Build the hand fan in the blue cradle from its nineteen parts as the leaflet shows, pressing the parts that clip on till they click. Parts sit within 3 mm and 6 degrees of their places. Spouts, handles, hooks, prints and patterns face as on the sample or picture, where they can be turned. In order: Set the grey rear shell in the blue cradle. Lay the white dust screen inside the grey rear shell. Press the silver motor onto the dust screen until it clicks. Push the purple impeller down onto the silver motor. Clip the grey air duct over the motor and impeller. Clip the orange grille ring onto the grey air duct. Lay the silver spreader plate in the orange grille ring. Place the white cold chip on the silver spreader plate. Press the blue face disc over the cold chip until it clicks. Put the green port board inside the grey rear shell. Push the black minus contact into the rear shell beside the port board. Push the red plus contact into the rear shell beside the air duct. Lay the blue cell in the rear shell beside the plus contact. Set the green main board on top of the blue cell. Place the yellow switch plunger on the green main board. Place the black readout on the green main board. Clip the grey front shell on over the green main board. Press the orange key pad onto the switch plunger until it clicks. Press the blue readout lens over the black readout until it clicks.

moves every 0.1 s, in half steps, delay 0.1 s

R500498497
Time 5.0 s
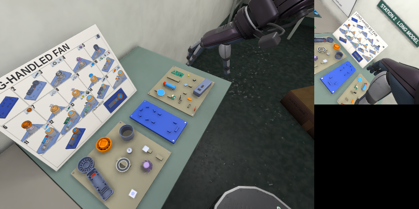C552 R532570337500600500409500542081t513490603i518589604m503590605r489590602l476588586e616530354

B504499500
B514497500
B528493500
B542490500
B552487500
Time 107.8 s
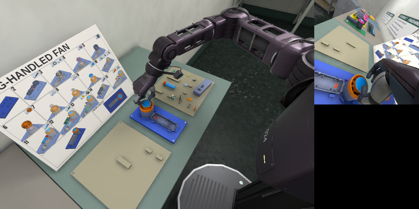C552 R487619347500600499419500442010t514523591i515555592m505537563r491534556l482533550e563570393

Rt500503500
Rt500504500
Rt500501499i500497499m500500499r500500499
Rt500502500i500499500m500500499
Rt500501499i500497499
Rt500501500i500501500m500500501
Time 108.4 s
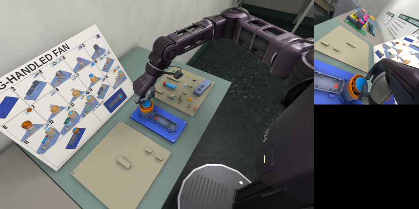C552 R487619347500600499419500442004t514527590i515551591m505536562r491534555l482533550e563570393

Rm500500501
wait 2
R499510498
R498520497
R498526497
R500522497
R503524500
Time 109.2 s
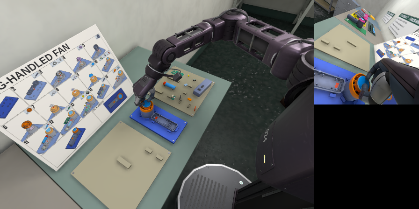C552 R486622347500600499419499442004t514527590i515551591m505536562r491534555l482533550e563572393

R504532502502500499500
R504540502i499501501
R504546502t501502501i500498501m500500499
Rt501506500i500494500m500500497r500500498l500500498
R504544502t502509499i501491499
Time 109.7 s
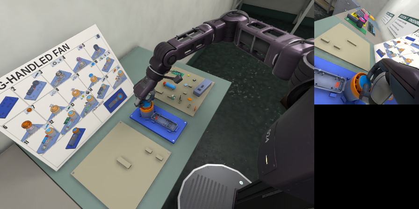C552 R486623347497600499419498442004t514528587i515553588m505537562r491534555l482533550e563573393

Rm500500497r500500497l501500498
Rm500500497l501501498
Rt501502502r500500498
R508532504m500500497r500500498l500500498e500502500
R507516502
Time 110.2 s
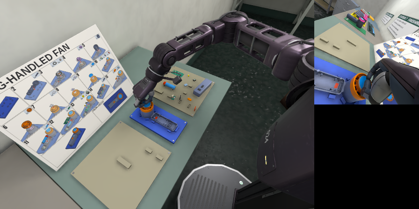C552 R486624347497600499419497442000t515535585i516550586m505537557r491534551l482534546e563573393

R506500501i500496502l500500499
R504488502t500496503i499499503m500500502r500500501l500500501
R506478501502498499500t500491504i499504504m500500505r500501503
R503470498500494500500t499490503i499507503m500500505r500500503l501498503
R512474503500486500500t499492502i499506502m500500504
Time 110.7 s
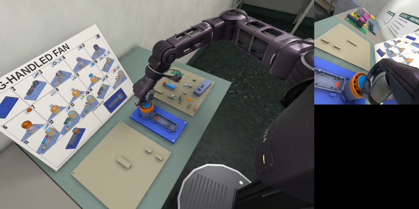C552 R487621348500600500419499441001t515530589i515551590m505536559r492534552l482534546e563571393

R526484518502476499500r500500502l500499502
R547496537502472499500m500500502l500500501
R568508552500470500500t500499500
R581520560500472500500r500500501l500500501
R585526562500474500500
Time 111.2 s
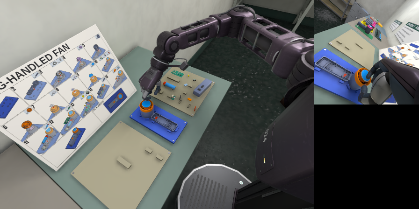C552 R497619355500600500433500426009t514524591i515555592m505536562r492534555l482532549e575571396

R579528556500474500500l500501501
R571530549500470500500
R552528536500472500500
R530522520502478499500
R510514507502486499500e500500500
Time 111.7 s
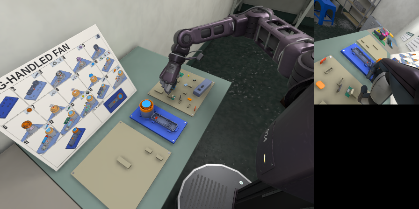C552 R514626368499600499451499413009t514524590i515555592m505536563r492533555l482533550e587573397

Re496494501
hold
hold
hold
hold
hold
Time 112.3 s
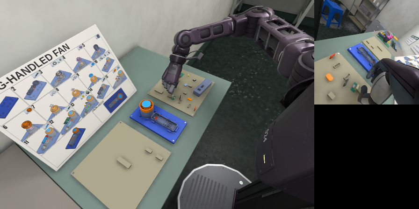C552 R514627368500600500455500411009t514524590i515555592m505536563r492533555l482533550e587572397

hold
R498500497
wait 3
R499516498
R499534498
R499546498
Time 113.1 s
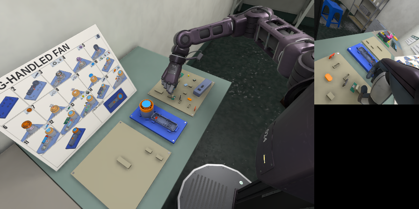C552 R514629368500600500455500411009t514524590i515555592m505536563r492533555l482533550e586574397

R500544500
R499534498
R499522498
R500510497
hold
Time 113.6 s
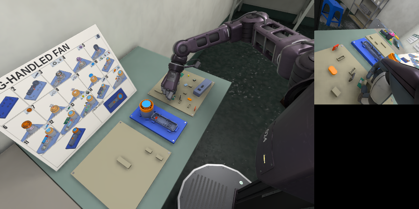C552 R513638368500600500455500411009t514524590i515555592m505536563r492533555l482533550e585576396

hold
hold
Rt500505500i500495500
hold
Ri501495500
Ri501495500
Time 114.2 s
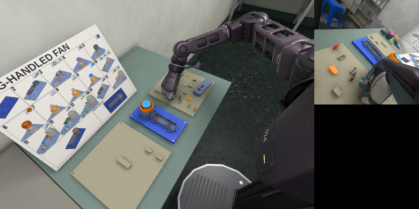C552 R514638368500600500455500411003t514527591i515551592m505536563r492533555l482533550e585576396

Ri501495500
Rt500499499i500498499
Rt501502498i501497497m500500498r500501498l500500498
Rt501505497i501496496m500500497r500500497l501500498
hold
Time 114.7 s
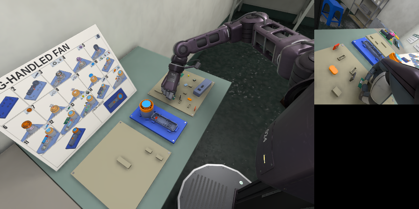C552 R514638368500600500455500411002t515527590i516548591m505536561r492534554l482533549e585576396

Rt501506498i501495498m500500497r500500498l501500498
Rm500500497r500500498
Rr500500498l500500498
Rm500500497r500500498l500500498
R499498498
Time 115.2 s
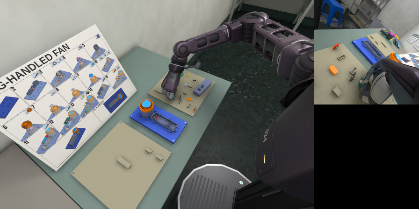C552 R514638368500600500455500411001t515528590i517548592m505536557r492534551l482533546e585576396

R499490498i500494497m500500497r500500498l500501498
R499482496
R499472478505506504500
R498466457509510506500m500501499r500501499l500501499
R495464426512514506500
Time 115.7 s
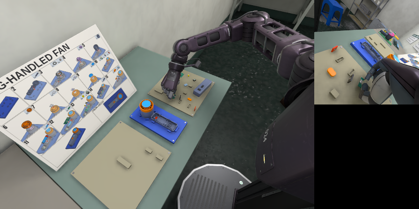C552 R513634366499600502453501412001t515528590i516548592m505536554r492534549l482534544e586575397

R493468403512514506500
R491474387510512507500
R491478387509512506500r500501499l500500499e450496497
R494484390509512506500
R494490400511514504500
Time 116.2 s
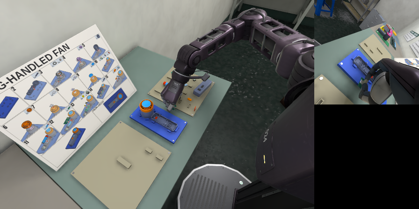C552 R511628343494599512444507418002t515528590i516548592m505537553r492535548l482535543e576573396

R494502428508512504500
R496510461507510502500
R499510486504506502500
R501504494
hold
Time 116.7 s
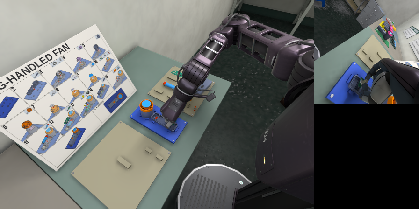C552 R510628331493598519437510423002t515528590i516548592m505537553r492535547l482535543e567576394

hold
R499516498502496503500
R499530498504494505500
R499534498
R499524498
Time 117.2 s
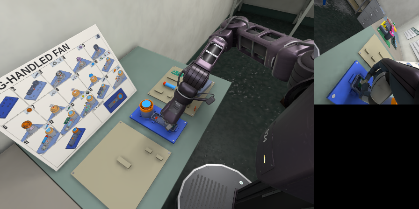C552 R510633331490598520439510421002t515528590i516548592m505537553r492535547l482535543e568579393

R501516494
R501506492
R502502493496500498500
R500500497490500497500
R500502500484500495500
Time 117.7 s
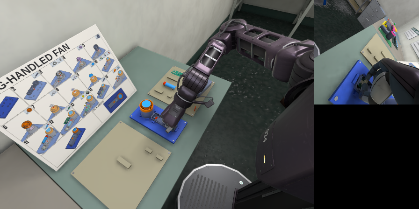C552 R510635330491598517439508421002t515528590i516548591m505537553r492535547l482535543e568580393

R500502503478500494500
R498502501481500494500
R498500501485500496500
hold
hold
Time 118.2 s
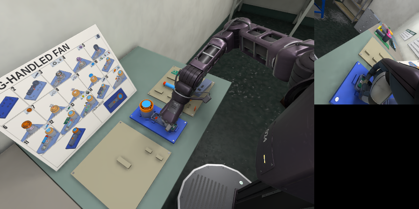C552 R510635330495600503439499421002t515528590i516548592m505537553r492535547l482535543e572580394

R499500498
hold
hold
Rt500503499i500497499
Rt500501500i500499500
Rt500498500i500502500
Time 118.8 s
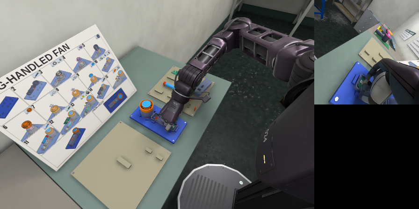C552 R510635330495600503439499421002t515527590i515548592m505537553r492535547l482535543e571580394

Rt500496500i500504500
Rt500496500i500504500
hold
Ri499504500
Rt500498500i499505501
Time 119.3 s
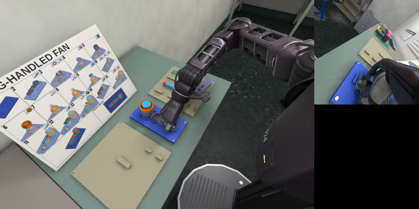C552 R510635330495600503439500421007t515524590i516549591m505537553r492535547l482535543e572580394

R502488499500496500500
R505470506501490502500i500503501
R512456533502484503500i500505500m500499504r500499503l500499503
R521452569502478503500i500503500m500500505
R529458597502476503500m500500505r500499506l501499505
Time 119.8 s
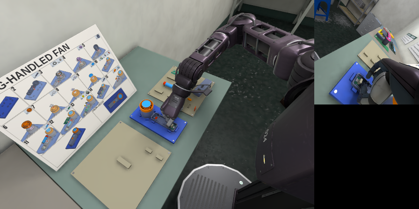C552 R512628337493600504447500415012t515522590i515557592m505537556r492534549l481534545e577574396

R536470610502476503500m500500505l500500503
R536484610504478505500i499500500m500500504l500500502
R535494608504476505500m500500503r500500502l500500501
R528506589504478505500t500500501l501499502
R518518559502480503500
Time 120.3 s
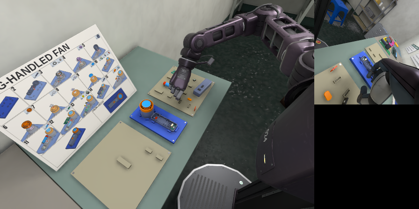C552 R521624363488599504465499406012t515522590i514557592m505537562r492534555l482533549e595570397

R507520527501484502500r500500501l500500501
Rl500500501
hold
R500500497
hold
R500502497
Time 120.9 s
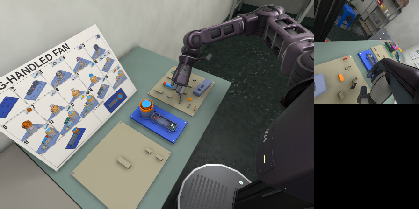C552 R521627367487599503471499404012t515522591i514557592m505537562r492534555l482533550e595571397

R499518498e496498501
R499534498
R497544500
R498544497
R499534498
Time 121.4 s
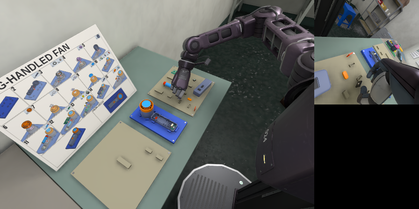C552 R521635367487599503471499404012t515522591i514557592m505537562r492534555l482533550e593573397

R500520497
R502508499
hold
R499500498
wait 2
Rt500505500i501495500
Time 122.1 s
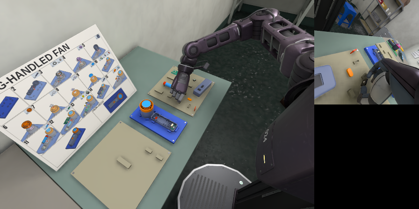C552 R521638367487599503471499404012t515522591i514557592m505537562r492534555l482533550e593574397

hold
Ri501495500
Ri500495500
Rt500497500i500499500
Rt500500498i500497498r500500499l500500499
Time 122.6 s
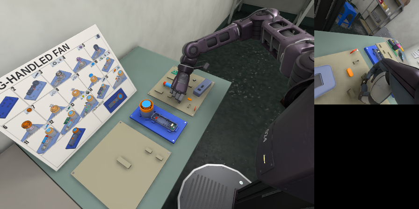C552 R521638367487599503471499404006t515525591i515551592m505537562r492534555l482533550e593574397

Rt500505497i501495497m500500497r500500497l500500498
Rt500507496i501493496
Rl501500498
Rt501507498i501492497m500500497r500500498l501501498
Rr500500498
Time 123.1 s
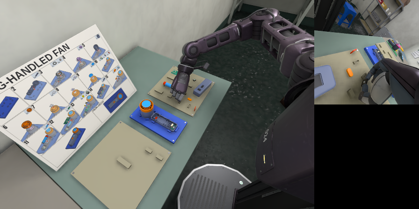C552 R521638367487599503471499404004t514526589i515550591m506537559r492534552l483533547e593574397

Rt501508498m500500497r499500498l500500498
Rt501508497m500500497r499500498l500500498
hold
R500490497501502502500m500500498r500501498l500500498
R499478496
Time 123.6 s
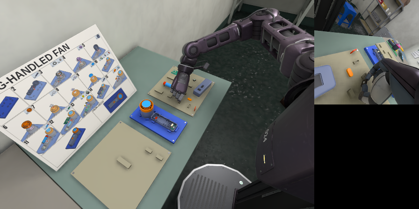C552 R521637367487599504471500404004t514526590i515549592m506537554r491534549l482534545e593574397

R498458487506510505500
R491444472509518508500m500501499r500501499l500501499
R480446443513524511500
R468460417514524512500
R460480395513522511500
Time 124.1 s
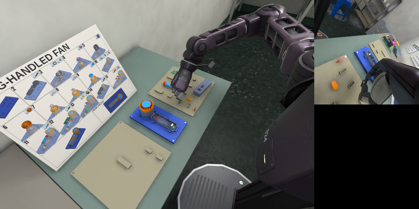C552 R518626357481597514457505410005t514526590i515549592m506538553r492535548l482535543e593571397

R458498389512520509500r500501499
R458510389510520507500e393524489
R463516398512520509500
R474518427510520507500
R485518459508516507500
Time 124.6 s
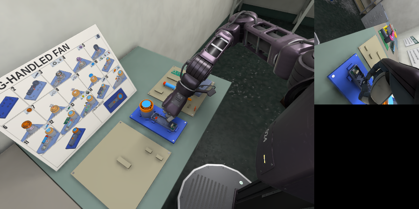C552 R508628334478594527443510418005t514526590i515549592m506538553r492536547l482535543e570577394

R495510486504510505500
R499504496
hold
hold
R499512498500500497500
R499522498498500494500
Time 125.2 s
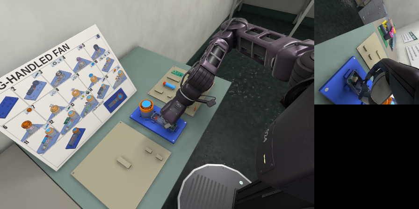C552 R508630332477593529439510421005t514526590i515549592m506538553r492536547l482535543e568580393

R499524498
R499518498
R499510498496500495500
R498504497493500490500
R498500497488500484500
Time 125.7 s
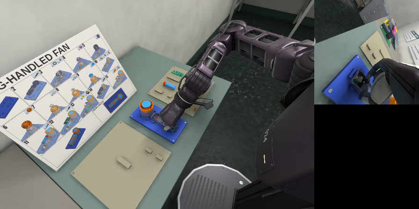C552 R508634332482595527440511421005t514526590i515549591m506538553r492536547l482535543e567581392

R498500497486500481500
R498500497487502482500
R498500497489502488500
R498502497488500494500
R499504498483500497500
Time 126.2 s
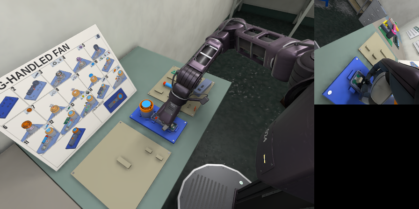C552 R507634332494598517440510420005t514526590i515549591m506538553r492536547l482535543e566579393

R500504500483500500500
R500504503484500499500
hold
hold
hold
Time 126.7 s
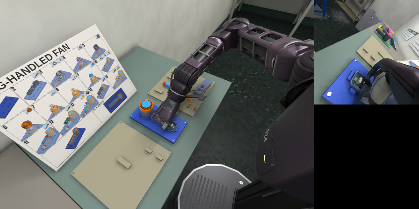C552 R507635332495600506441502419005t514526590i515549591m506538553r492536547l482535543e569580393

Rt501504499i501496498
Rt499500500i500499500
Rt500498500i500502500
Rt500496500i500504500
hold
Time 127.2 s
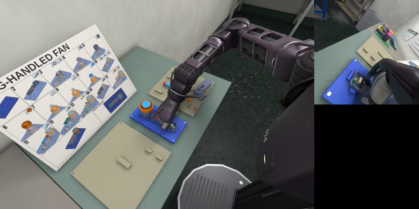C552 R507635332495600506441502419007t514525590i515550591m506538553r492536547l482535543e569580393

hold
R502496499497500500500i499502501
R500488500495500496500
R499480498492500493500t500502500i499502501
R499478498492500493500i500502500m500499504r500500503l500499503
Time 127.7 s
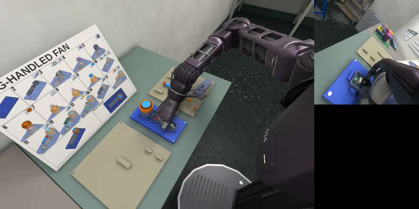C552 R507634332497600503441501419011t514522590i515553592m506538553r492536547l482535543e570579394

R500482497494500495500m500498506r500499503
Rm500499506r500498506l500499505
Rm500500505r500499503
R499498498r500500503l501499503
Rt500505500i500495500m500500503r500499503l501500502
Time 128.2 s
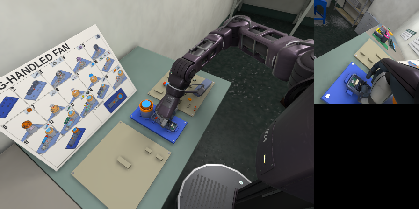C552 R507631332500600500441500419009t514524590i515555592m506536561r492534553l482533548e570578394

hold
Ri500495500l500500501
Ri501495500
Ri501495500
Rt500496500i501495500
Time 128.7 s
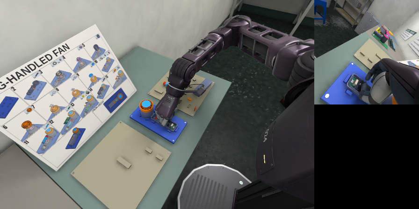C552 R507631332500600500441500419001t515529590i515548592m506536563r492533555l482533550e570578394

Ri500495499
Rt500501500i500498499m500500499
Rt501507498i501497497m500500498r500501498l500500498
Rt500504500i500499500m499500500r500501500l501500500
Rt500504501i500499501m500500501
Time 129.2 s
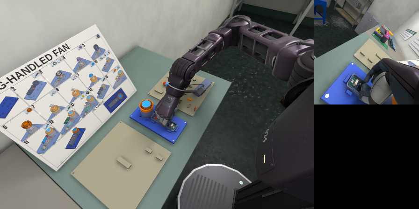C552 R507631332500600500441500419000t515530589i516543590m506536561r492534554l482533549e570578394

Rt500503501r500500501l500500501
Rt500504500
Rt500505500
Rt500502499i500498499
Rt500502498i500496498m500500498r500500498l500500498
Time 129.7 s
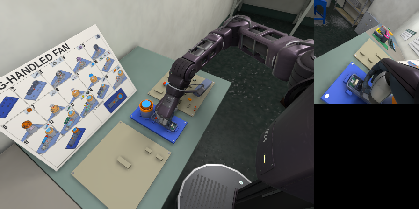C552 R507631332500600500441500419000t514534591i516543592m506536563r492534555l482533550e570578394

Ri501496498m500500497
R500502497r500500497l501500498
R500508497m500500498l501501498e498494501
R500514497m500500498r500500498e497498500
R500516500l500501499
R500518500m500501498r500501499l500500499
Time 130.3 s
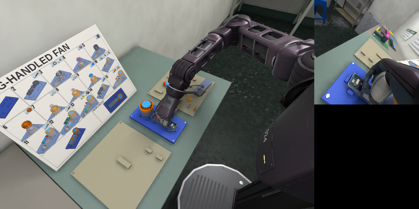C552 R507633332500600500441500419000t514533590i517542591m506536559r492534552l483534547e569578394

R501520502t501504499i500496498m500500499
R503522500t501508497i501493496m500500499
R503522500t502510495i502492495m500500498r499501498l500501498
Rl500500498
Rt502510496m500500497r500500498l500500498
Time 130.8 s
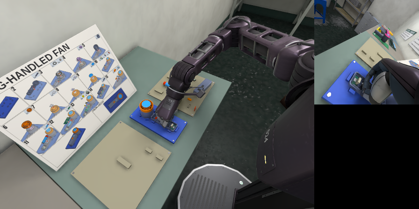C552 R507634332499600499441499419000t514533589i516541590m506537556r492535550l482534545e570579394

Rr500501498l500501498
Rm500501498l500501499
R500512500r500501498l500501499
R499506498
R499500498t502509497i502493497r500499500
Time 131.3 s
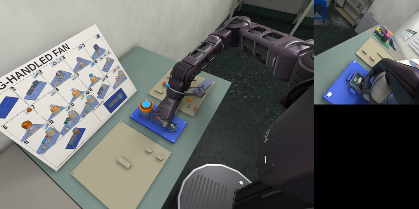C552 R507634332499600500441499419000t514533589i516541590m506538553r492536547l482535543e569579394

R499494498t501504499i500499499m500499504r500500502l501498502
R499488498501500502500t500499501i499505501m500497505r500497505l501498504
R500482497505498506500t500497501i499507501m499499505r500498507l501498506
R500480497509496513500t500489501i498513501
R500484500515492521500t500489501i499511500m500500502r500500503l500500503
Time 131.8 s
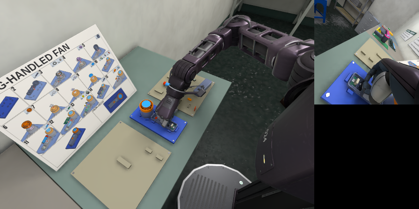C552 R507631332496600502442500419000t514530591i515549592m505536559r492534554l483533548e570577394

R498486501520490527500m500500502r500500502
R498488504521490532500t500497500m500501503l500500501
R495490506521490532500
R493492510518490531500
R489492513518488531500m500500501
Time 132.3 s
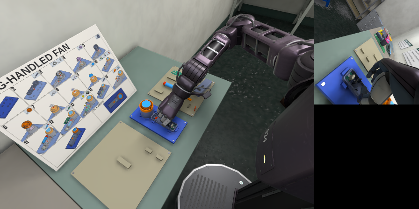C552 R505628334470594517449500414012t514522591i515557591m505537562r492534556l482533550e574578395

R486490518519488533500
R484492522519490533500
R485494521517490533500
R487496517517490533500
R491498512515490534500
